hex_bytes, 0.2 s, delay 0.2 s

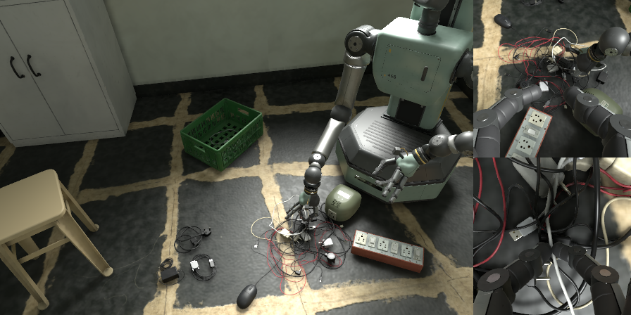R 199 1370 984, -13 95 -30, -97 -5 26, 0, tips 0 -9 146, 23 90 139, 0 7 148, -23 90 140. L 430 993 877, -77 64 3, 5 1 100, 22, tips 0 21 145, 23 -103 129, 0 -18 146, -23 -103 129. Camera 1405, -7 69 72, 100 9 0

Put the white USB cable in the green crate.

7CB8147B5800800800FFF8008008008008167F7800800800800800800800800800800800800D45800800800800800800800800800800800800
